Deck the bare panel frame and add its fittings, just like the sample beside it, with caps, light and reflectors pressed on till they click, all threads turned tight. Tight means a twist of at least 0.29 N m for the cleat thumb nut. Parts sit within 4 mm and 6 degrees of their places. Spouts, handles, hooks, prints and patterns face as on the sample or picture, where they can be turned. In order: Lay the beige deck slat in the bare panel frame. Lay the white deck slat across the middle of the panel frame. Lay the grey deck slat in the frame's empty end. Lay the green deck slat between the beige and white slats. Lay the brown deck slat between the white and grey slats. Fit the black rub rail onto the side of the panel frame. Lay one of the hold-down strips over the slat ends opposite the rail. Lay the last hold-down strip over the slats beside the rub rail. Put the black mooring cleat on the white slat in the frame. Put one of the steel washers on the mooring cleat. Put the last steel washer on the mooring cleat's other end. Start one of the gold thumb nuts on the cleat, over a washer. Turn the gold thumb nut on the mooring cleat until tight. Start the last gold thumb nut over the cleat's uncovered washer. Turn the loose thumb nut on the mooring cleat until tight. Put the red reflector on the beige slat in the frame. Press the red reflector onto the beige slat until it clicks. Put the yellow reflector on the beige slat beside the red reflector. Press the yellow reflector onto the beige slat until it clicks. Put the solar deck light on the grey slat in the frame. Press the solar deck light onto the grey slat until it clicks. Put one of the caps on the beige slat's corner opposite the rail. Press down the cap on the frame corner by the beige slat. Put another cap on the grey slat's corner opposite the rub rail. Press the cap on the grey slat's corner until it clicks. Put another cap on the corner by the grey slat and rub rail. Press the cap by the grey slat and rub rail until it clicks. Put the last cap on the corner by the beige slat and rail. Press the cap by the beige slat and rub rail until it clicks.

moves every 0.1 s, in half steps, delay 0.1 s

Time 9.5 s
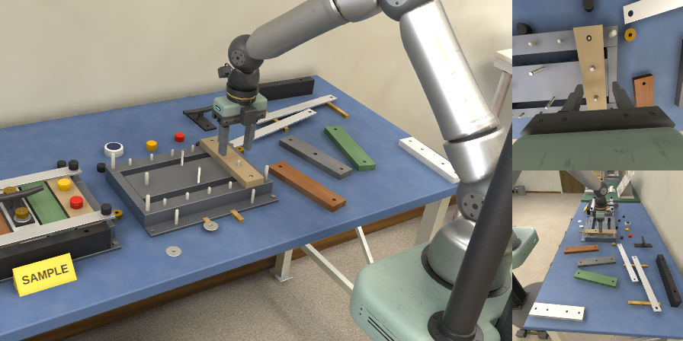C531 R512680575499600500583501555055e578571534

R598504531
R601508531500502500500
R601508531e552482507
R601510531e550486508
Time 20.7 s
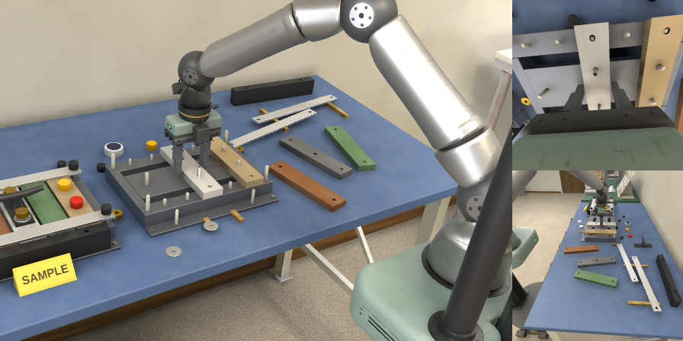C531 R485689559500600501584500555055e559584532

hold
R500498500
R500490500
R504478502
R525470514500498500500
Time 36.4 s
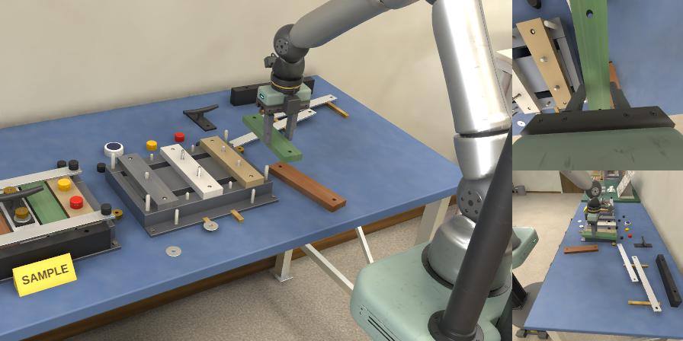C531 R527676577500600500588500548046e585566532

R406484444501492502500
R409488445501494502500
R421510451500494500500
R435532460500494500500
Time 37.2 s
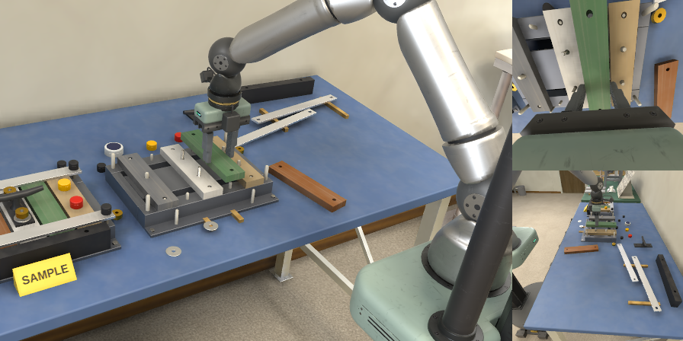C531 R500682560500600500584500554046e570574532

R500500500
hold
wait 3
R500504500
R500510500501498502500
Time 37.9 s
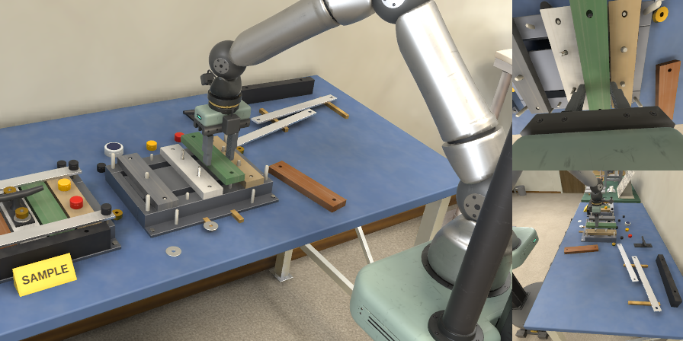C531 R500683560500600500584500554046e570574532

R500512500
R500512500
R500514500
R500512500
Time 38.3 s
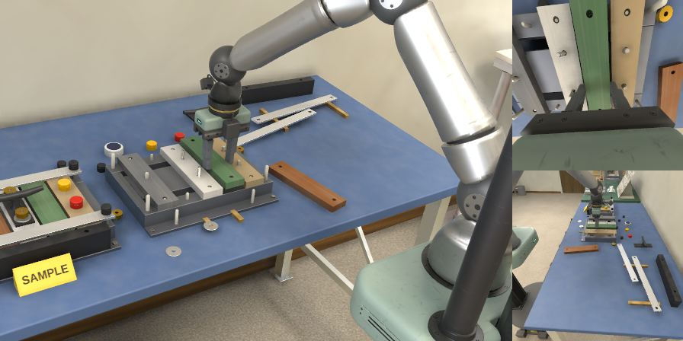C531 R500686560499600500584500555046e569575532

R500506500
hold
hold
hold
R500500500500500500510
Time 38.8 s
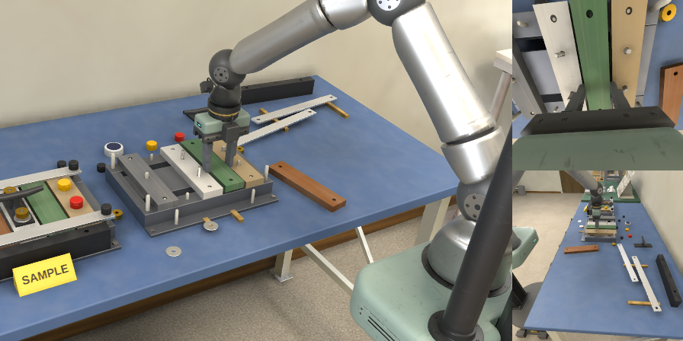C531 R500687560499600500584500555046e569575533

R500500500500500500509
hold
hold
R500492500
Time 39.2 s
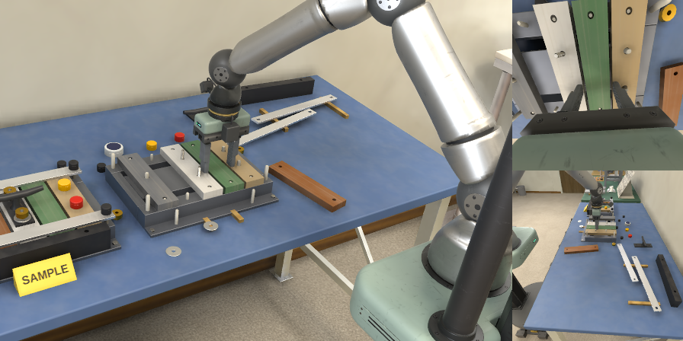C531 R500687560499600500584500555056e569576533

R500480500
R517468500500498500500
R547464504500496500500
R575470505500494500500
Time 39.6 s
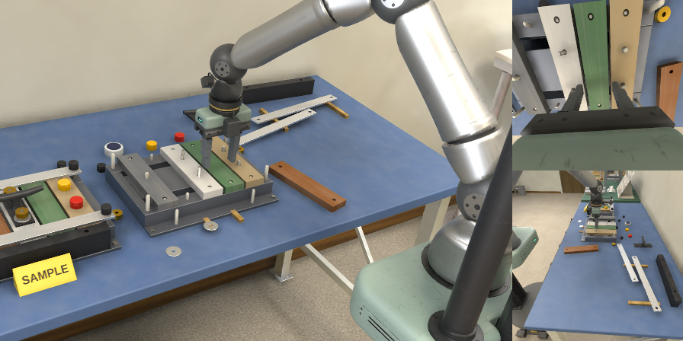C531 R503682560499600500583500556055e574571531

R593482507500490500500
R602492506500490500503
R605496506499490498500
R605496506499490498500
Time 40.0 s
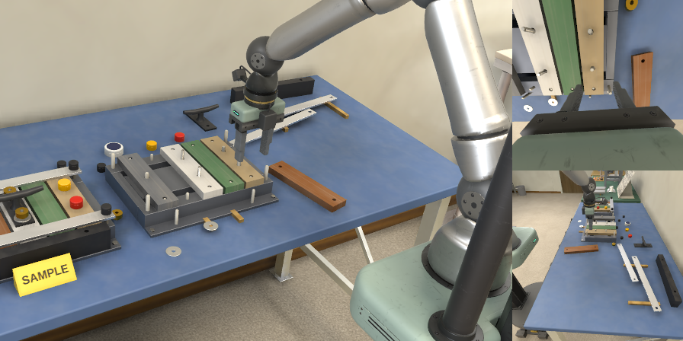C531 R524678562499600501579500561058e588562527

R606496508499490498500
R605500506500490500500
R599512505500490500500
R580532505500492497500
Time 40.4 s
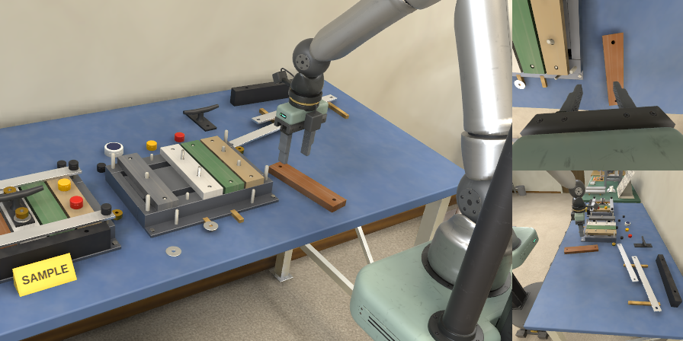C531 R547678563499600500574501567058e600557522

R547558504500496497500
R521564502
R507548500
R502528499500500500500
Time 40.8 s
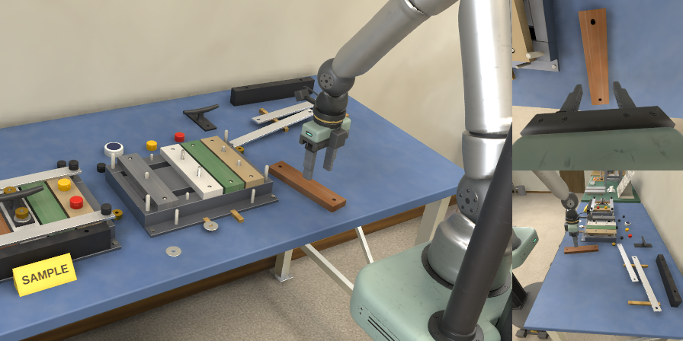C531 R556690564500600500572500569058e598560528

hold
hold
hold
hold
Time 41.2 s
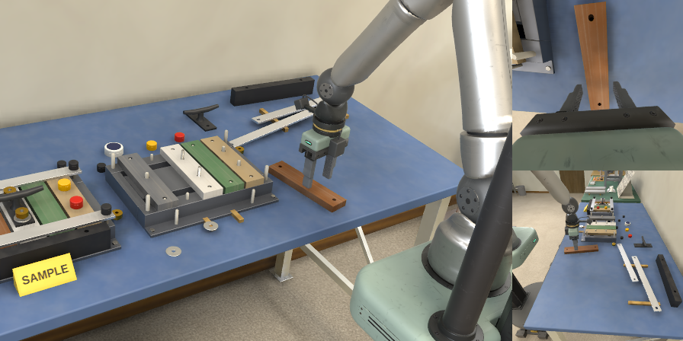C531 R556692564500600500572500570058e597560529

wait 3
R500512500
R500522500
R501524502
R501520502
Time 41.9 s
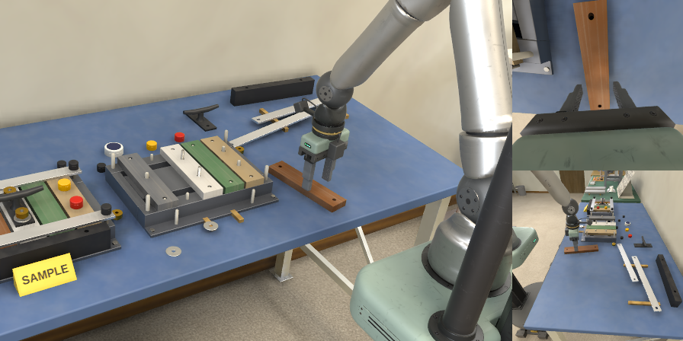C531 R556695564500600500572500570058e595562531

R500512500
hold
hold
R500500500500500500475
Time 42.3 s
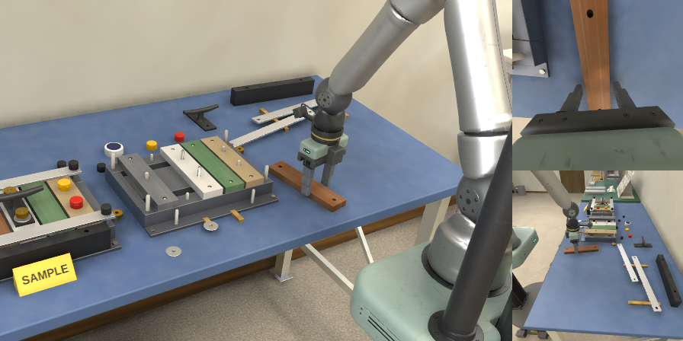C531 R556697564500600500572500570058e595563532

hold
hold
hold
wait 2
R500488500
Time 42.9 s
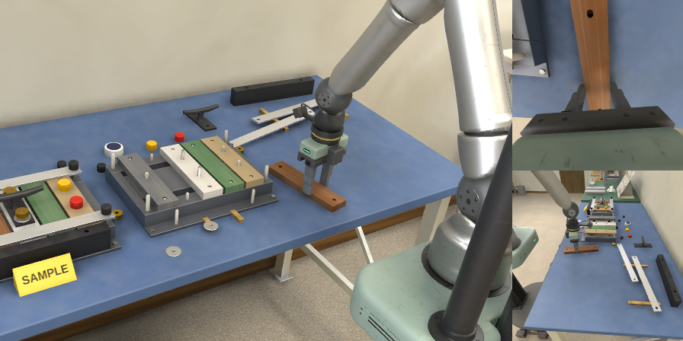C531 R556697564500600500572500569046e595563532

R500470500
R500442503
R498420501
R482410496
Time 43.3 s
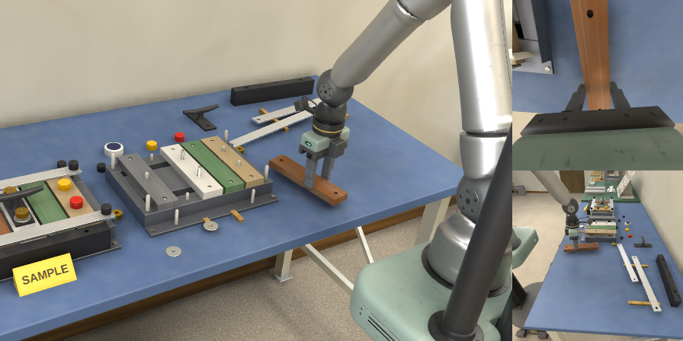C531 R556688564500600500572500569046e600558525

R461414491500502500500
R432440484500504500500
R413470481500506500500
R402492479500508500500e461518525
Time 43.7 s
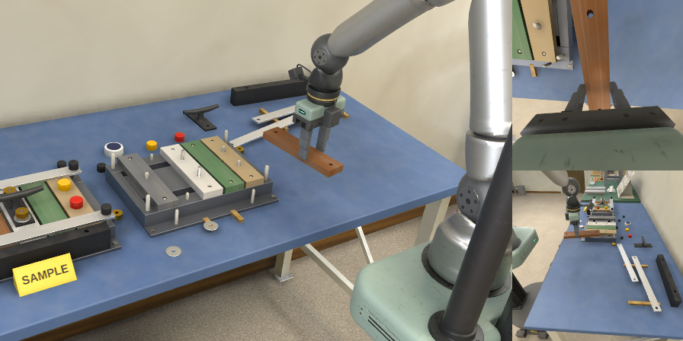C531 R545672562500600500573500568046e599556519

R399498479500508500500
R399500479501506502500
R398500477501506502500
R399500476501508502500
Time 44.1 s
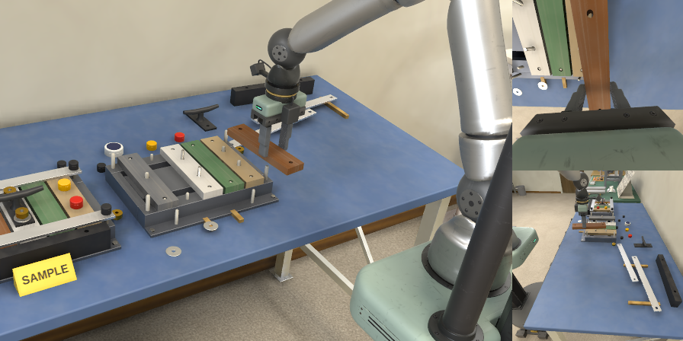C531 R523672556501600500577499564046e587562525

R399500479500508503500
R399500479498506501500
R399500479500506500500
R399502476501506502500
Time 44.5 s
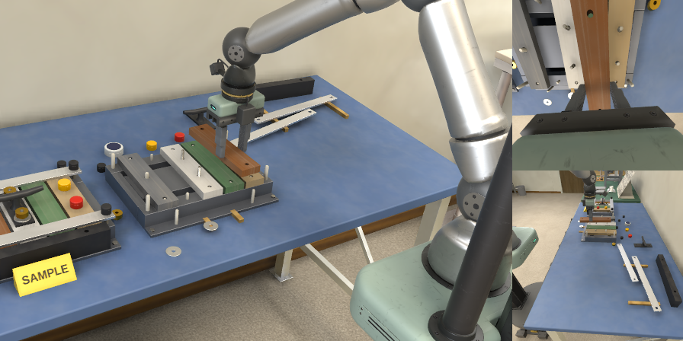C531 R501672551501600500581500559046e573570527

R403506478501506502500
R420526484501506502500
R439544487501504502500
R467544492
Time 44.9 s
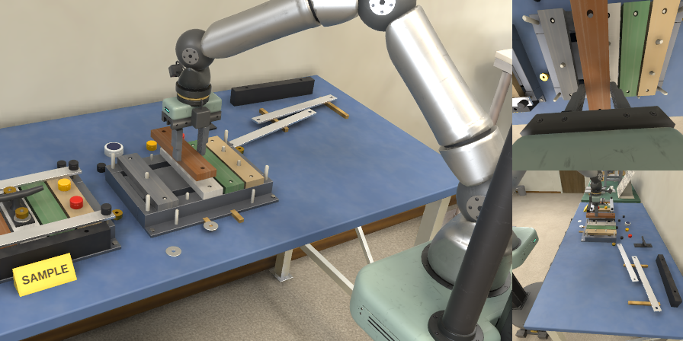C531 R481676547500600500583500556046e559580527

R489532498
R500516500
hold
hold
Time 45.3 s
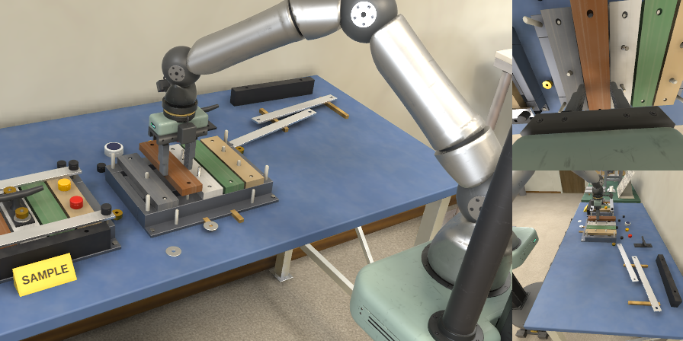C531 R479683546500600500583500555046e557582528

hold
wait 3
R498504501500502500500
R498508501
R500512500
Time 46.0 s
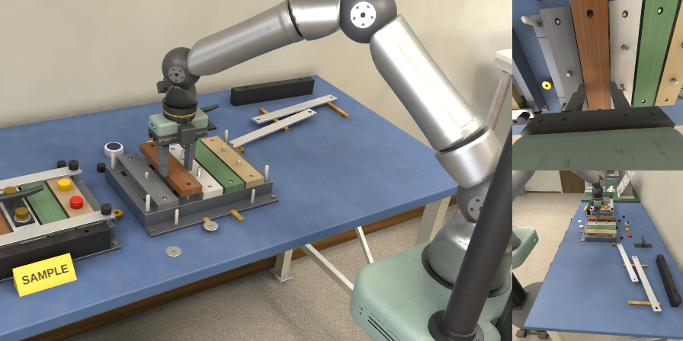C531 R478683546500600500584500555046e557583528

R500512500
R500512500
R500512500
hold
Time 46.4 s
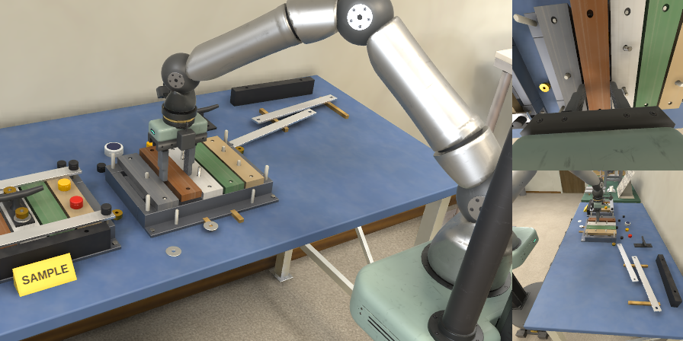C531 R479686546500600500584500555046e556584528

hold
R500498500
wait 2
R500500500500500500510
R500500500500500500509
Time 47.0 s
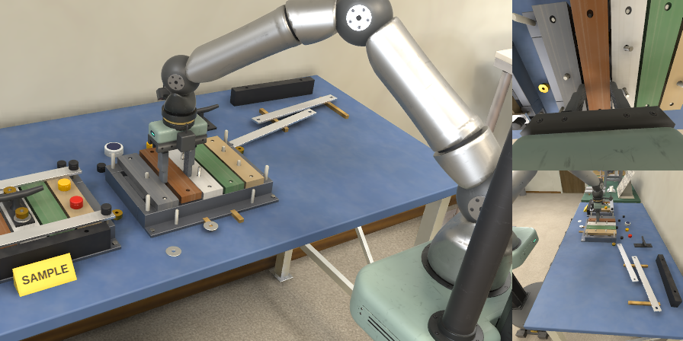C531 R478687546500600500584500555056e556584528

hold
hold
R500494500
R500480500
R504462509500498500500
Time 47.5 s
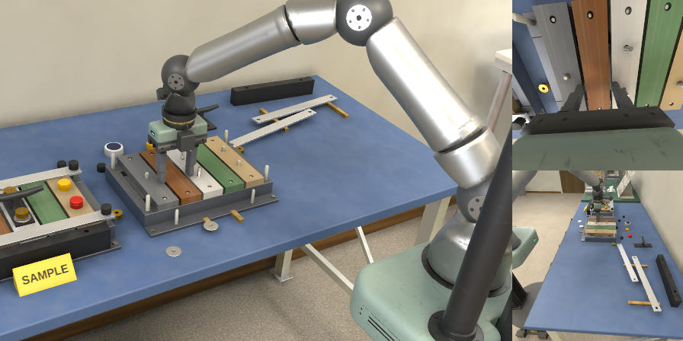C531 R478686546500600500584500555055e556584528

R511446529503492500500
R522452555507482503500
R532476580508474504500
R538496595510470503497
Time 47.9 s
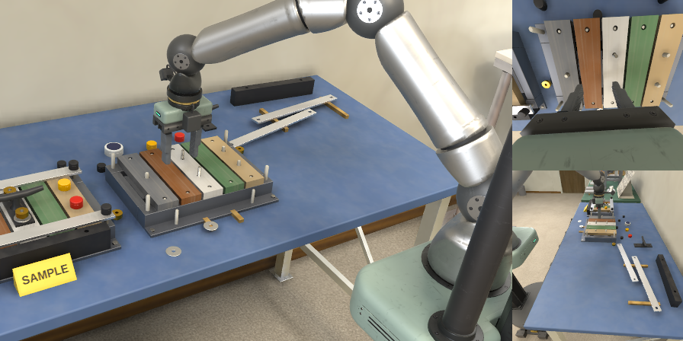C531 R482676555498600504578499562055e563579531

R540502601510468503500
R541502599510468503500e536502543
R541502599511468502500e535504542
R539502600513468501500e532506538
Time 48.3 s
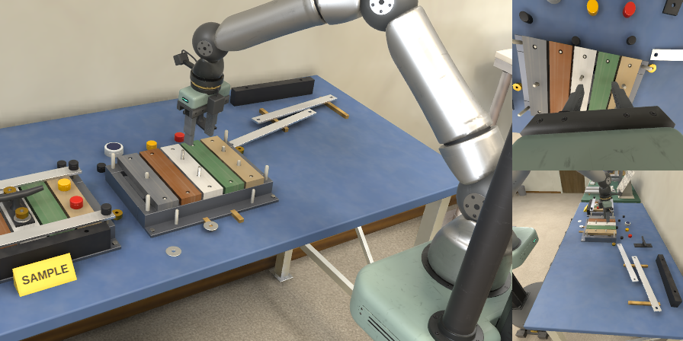C531 R490676577494599509561496579052e570580540

R539502600513470501500
R539504600513470501500
R541504599513468501500
R541502599513468501497
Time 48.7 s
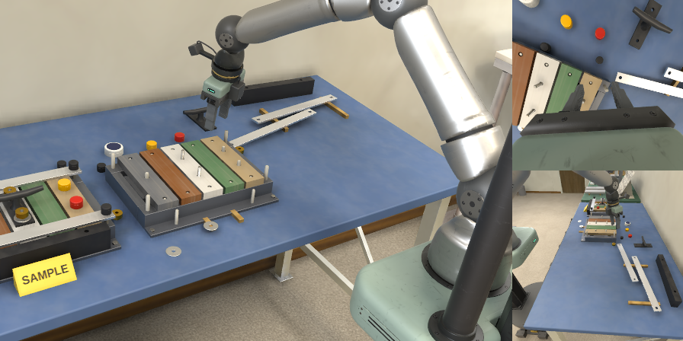C531 R499677599490598517540488591052e576582548

R541500599512470499500
R538502598513470498500
R539502600513470498500
R541504599515470497500
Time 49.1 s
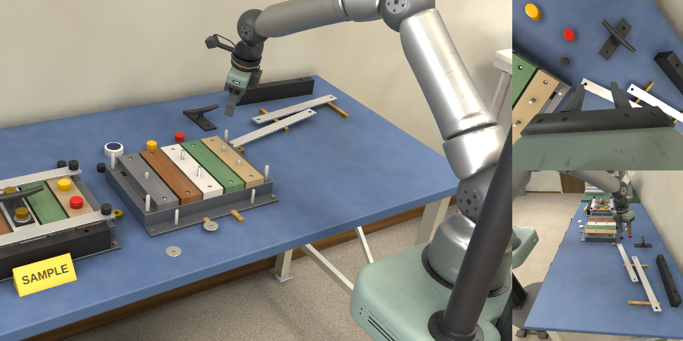C531 R507677621486596523518479596049e583587557

R541504599515470497500
R538502598515470497500
R539502600515470497500
R538502598515470497497
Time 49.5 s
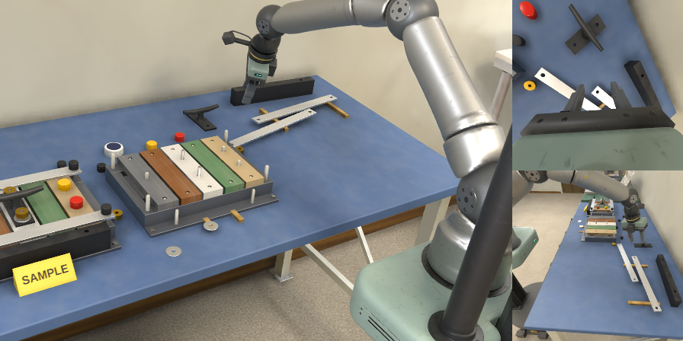C531 R516678643483594530495469595049e588596566

R541502599517472496500
R541502599518472494500
R539502600517472493500
R537504597515472494500
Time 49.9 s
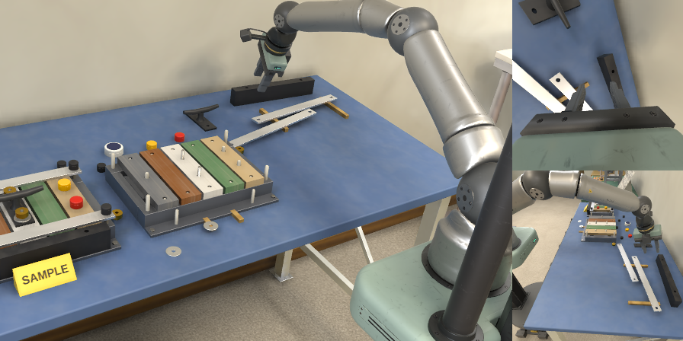C531 R524678665479591537473459587046e591609574

R535504591515474494500
R528508571514480495500
R516518540508488497500
R507516517504494499500
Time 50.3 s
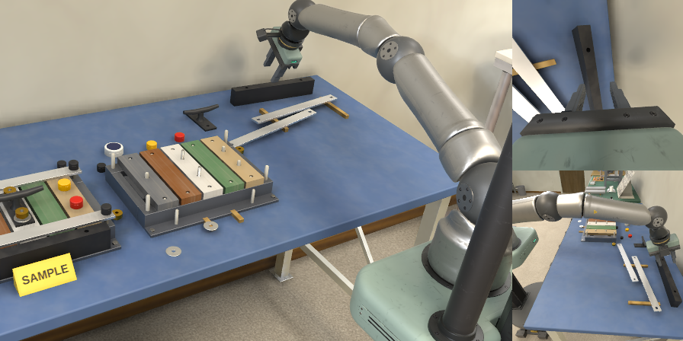C531 R531680682476588541457452577046e589625579

R502508506
R500500503
hold
hold
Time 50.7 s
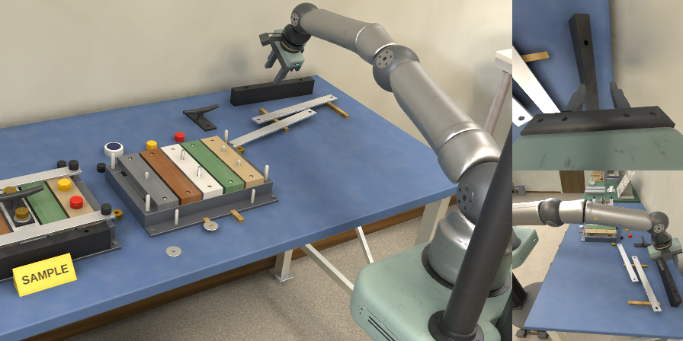C531 R532682683475587542456451575046e589627579

hold
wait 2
R500510500
R499518498
R500524500
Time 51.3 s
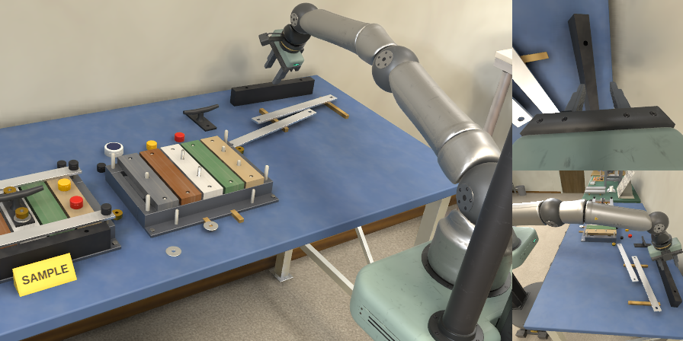C531 R532683683475587542456451575046e589627579

R500526500502500499500
R502528499
R500526500
R500524500
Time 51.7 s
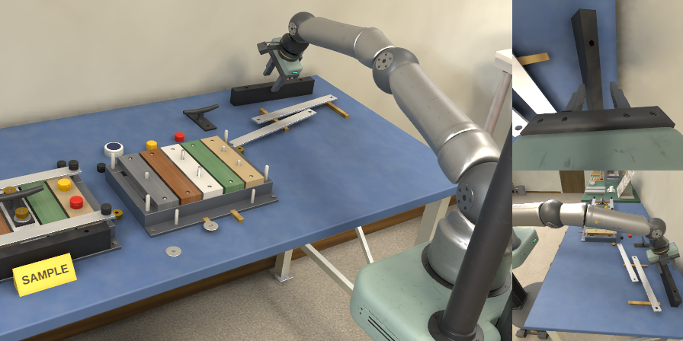C531 R532689683475587542456451575046e590628580

R500520500
R500508500
R500504500
hold
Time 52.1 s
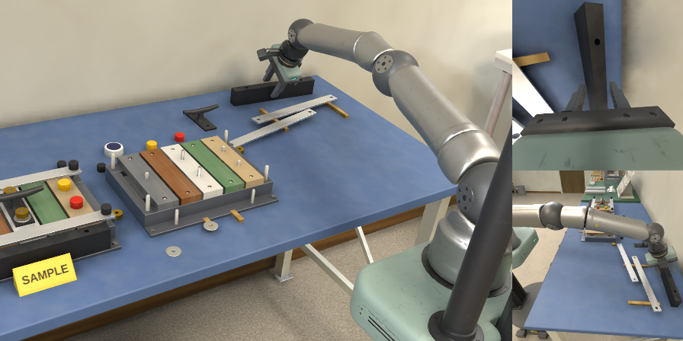C531 R532692683475587542456451575046e590630580

R500500500500500500465
hold
hold
R499512498497500500500
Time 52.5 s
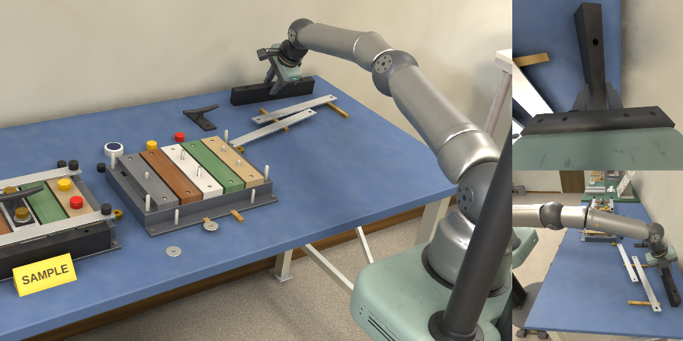C531 R532690683475587543456451575025e590629580

hold
R500514500
hold
hold
R500500500
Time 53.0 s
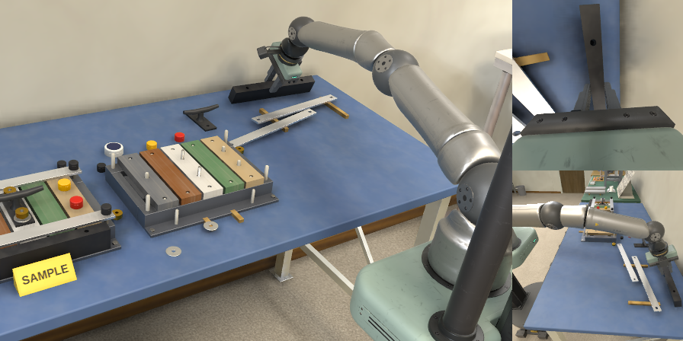C531 R532690683475587543456451575025e590629580

R499482498
R498446497
R496416488
R491416463499500498500
